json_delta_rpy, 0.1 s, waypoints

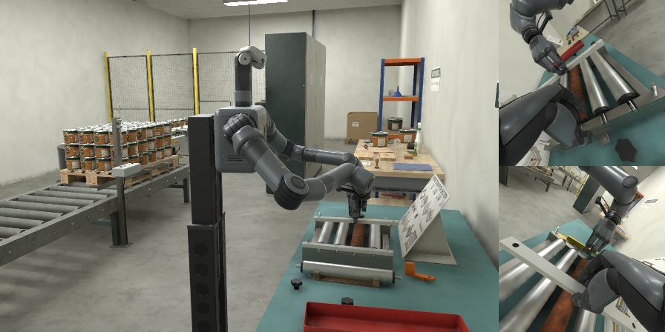R 502 12 142, -2 6 -100, 7 100 6, 17, tips 17 29 123, 25 62 125, 6 62 124, -14 43 56. L 504 217 106, 1 -3 -100, -4 100 -3, 34, tips 17 -21 124, 26 -72 125, 6 -72 124, -13 -40 66. Base. Camera 354 -1618 666, -17 97 -19, 99 17 -1

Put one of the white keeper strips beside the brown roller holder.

{"right": {"position": {"x": -1.4, "y": -51.0, "z": 0.0}, "rotation": {"roll": -0.1, "pitch": 1.0, "yaw": 1.0}, "grip": 0.02, "thumb": {"thumb_x": 2.9, "thumb_y": 19.9, "thumb_z": -6.1}, "index": {"index_x": -0.9, "index_y": -10.1, "index_z": -2.9}, "middle": {"middle_x": 0.0, "middle_y": -7.8, "middle_z": -3.0}, "ring": {"ring_x": 0.1, "ring_y": -0.3, "ring_z": 0.2}}, "left": {"position": {"x": -11.3, "y": -52.7, "z": 0.0}, "rotation": {"roll": -0.5, "pitch": -0.1, "yaw": -1.5}, "grip": 0.36, "thumb": {"thumb_x": 0.1, "thumb_y": 0.2, "thumb_z": 0.0}, "index": {"index_x": -0.5, "index_y": -0.1, "index_z": 0.0}, "middle": {"middle_x": 0.0, "middle_y": 0.1, "middle_z": 0.0}, "ring": {"ring_x": -0.2, "ring_y": 0.0, "ring_z": 0.1}}, "base": {"forward": -0.1, "left": 0.0, "turn_left": 0.0}}
